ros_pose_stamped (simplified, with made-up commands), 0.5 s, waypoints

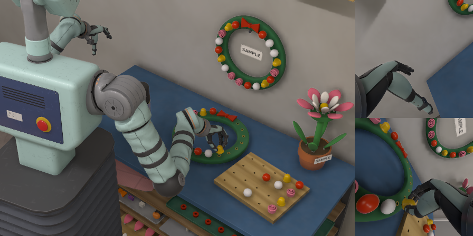R 416 -403 759, -4 -33 -94, 90 -43 11, 15, tips 13 24 104, 19 51 105, 5 52 105. L 570 146 970, 25 -5 -97, -95 16 -26, 81, tips 13 10 103, 18 -89 104, 3 -90 105. Base. Camera -930 -814 2021, 72 31 -63, 39 -92 0
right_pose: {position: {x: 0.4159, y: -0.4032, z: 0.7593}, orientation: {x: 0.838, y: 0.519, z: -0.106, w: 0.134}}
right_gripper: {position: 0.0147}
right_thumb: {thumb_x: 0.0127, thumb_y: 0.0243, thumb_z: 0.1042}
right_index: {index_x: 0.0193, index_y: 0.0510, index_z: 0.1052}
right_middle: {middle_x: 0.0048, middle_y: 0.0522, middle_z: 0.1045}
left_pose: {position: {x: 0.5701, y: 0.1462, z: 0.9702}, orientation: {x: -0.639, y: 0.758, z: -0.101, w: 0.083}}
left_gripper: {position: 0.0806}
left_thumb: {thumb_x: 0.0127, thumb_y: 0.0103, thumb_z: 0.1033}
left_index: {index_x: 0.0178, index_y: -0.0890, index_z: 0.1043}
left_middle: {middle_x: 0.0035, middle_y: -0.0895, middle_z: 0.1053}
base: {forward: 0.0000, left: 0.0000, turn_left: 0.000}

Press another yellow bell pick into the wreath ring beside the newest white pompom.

right_pose: {position: {x: 0.4197, y: -0.3984, z: 0.7501}, orientation: {x: 0.838, y: 0.519, z: -0.106, w: 0.134}}
right_gripper: {position: 0.0000}
right_thumb: {thumb_x: 0.0147, thumb_y: 0.0454, thumb_z: 0.0960}
right_index: {index_x: 0.0181, index_y: 0.0394, index_z: 0.1005}
right_middle: {middle_x: 0.0045, middle_y: 0.0422, middle_z: 0.1000}
left_pose: {position: {x: 0.5702, y: 0.1464, z: 0.9701}, orientation: {x: -0.639, y: 0.758, z: -0.101, w: 0.083}}
base: {forward: -0.0001, left: 0.0000, turn_left: 0.000}
